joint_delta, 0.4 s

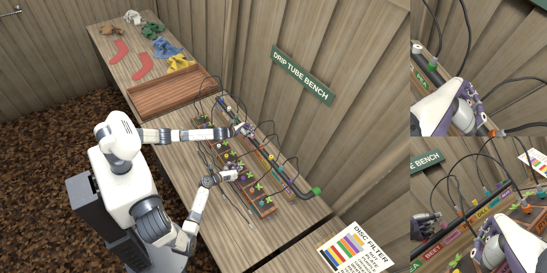R joints 12 5 -44 88 -61 -44 148, 600 20 920, 74 60 -31, 65 -75 12, 0, tips 21 36 106, 19 57 108, 7 45 63, -10 44 55, -22 42 51. L joints 39 16 -39 75 -6 -40 127, 772 95 1005, 67 -65 -36, -66 -74 12, 0, tips 20 -36 105, 19 -56 107, 7 -45 62, -10 -43 56, -22 -42 50. Torso joints 784. Base. Camera 83 -585 2204, 28 53 -80, 88 -48 -1

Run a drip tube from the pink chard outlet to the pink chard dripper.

R498499499489495503509500t500524483i506475479m500500500r500500500l501500499 L497510502537516474487501t497490494i502511493m500499498r500500498l500499499 B500500500
